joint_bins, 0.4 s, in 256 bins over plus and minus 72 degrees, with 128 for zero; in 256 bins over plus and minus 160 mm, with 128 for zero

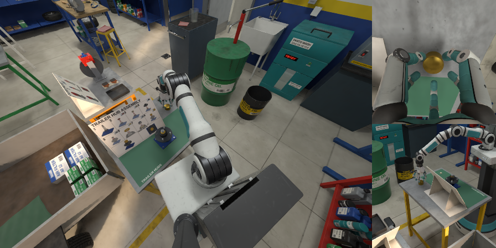R joints 9 68 59 0 53 117, 742 -103 58, 0 1 -100, -59 -81 -1, 67, tips 0 -41 147, 39 -13 147, 25 33 147, -25 33 147, -40 -13 147. Torso joints 781. Base. Camera 4 150 894, 46 -29 -84, -52 -85 0

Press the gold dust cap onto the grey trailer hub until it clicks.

128 133 125 128 126 128 108 128 128 128 128 128 128 128 128 128 128 128 128 128 128 128 128 128 128 128
